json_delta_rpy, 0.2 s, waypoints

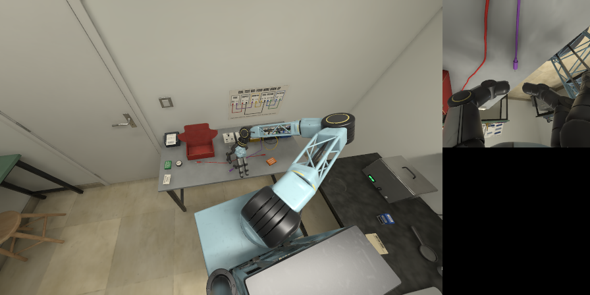R 498 -80 72, -25 44 -86, -94 -32 11, 22, tips 0 -24 158, 30 125 157, 0 22 160, -30 125 157. Camera 9 178 1026, 56 -20 -80, -34 -94 0

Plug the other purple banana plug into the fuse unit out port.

{"arm": {"position": {"x": -4.0, "y": 3.6, "z": -17.0}, "rotation": {"roll": 1.3, "pitch": 0.6, "yaw": 0.0}, "thumb": {"thumb_x": 0.0, "thumb_y": -0.5, "thumb_z": 0.1}, "index": {"index_x": 0.0, "index_y": 0.5, "index_z": -0.1}, "middle": {"middle_x": 0.0, "middle_y": -0.1, "middle_z": -0.1}, "ring": {"ring_x": 0.0, "ring_y": -0.1, "ring_z": 0.1}}}
